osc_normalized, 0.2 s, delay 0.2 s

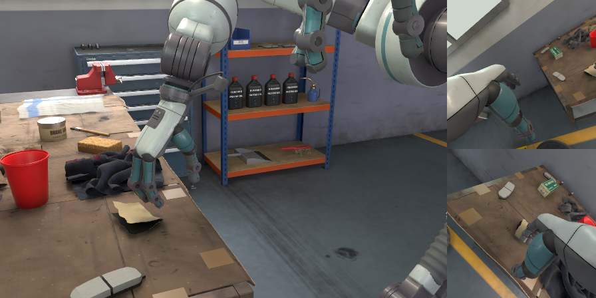R 714 -217 919, -27 -4 -96, 95 17 -28, 70, tips 22 13 153, 30 103 155, 6 103 155. L 652 188 1225, 0 0 -100, -100 0 0, 119, tips 22 14 152, 30 -130 154, 6 -130 154. Camera 985 520 1272, -43 -84 -33, -89 46 0

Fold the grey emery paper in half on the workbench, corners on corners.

[0.003, -0.002, -0.003, 0.000, 0.000, 0.000, -0.16, 0.000, 0.000, 0.000, 0.000, 0.000, 0.000, 0.000, 0.000, 0.000, 0.001, 0.000, 0.001, 0.000, 0.000, 0.000, -1.00, 0.000, 0.000, 0.000, 0.000, 0.000, 0.000, 0.000, 0.000, 0.000]
